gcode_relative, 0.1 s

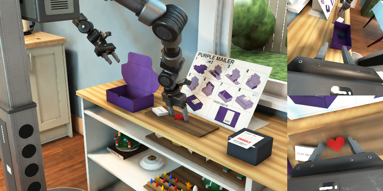R 474 -397 29, 34 0 -94, -1 -100 0, 77. L 499 116 182, -2 -84 -53, -100 2 0, 44. Base. Camera -579 -1349 634, 62 71 -34, 75 -66 -1

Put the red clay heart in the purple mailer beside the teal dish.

T1 G91 G1 X-0.2 Y0.0 Z-0.3 A0.0 B0.0 C0.0 S49.6
